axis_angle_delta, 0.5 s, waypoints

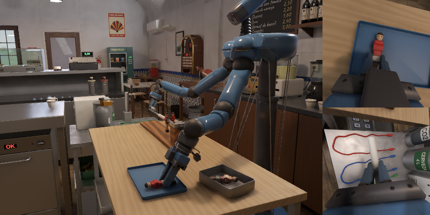R 684 -365 73, 26 50 -82, 79 38 49, 18. L 474 821 23, 48 23 -85, 43 -90 0, 23. Base. Camera 390 1727 483, 10 -98 -19, -99 -10 -2

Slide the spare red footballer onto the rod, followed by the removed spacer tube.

right position: 0.0 0.0 0.0; gripper: 0.0
left position: 0.1 0.0 2.8; gripper: 0.0
base: 0.0 0.0 0.0
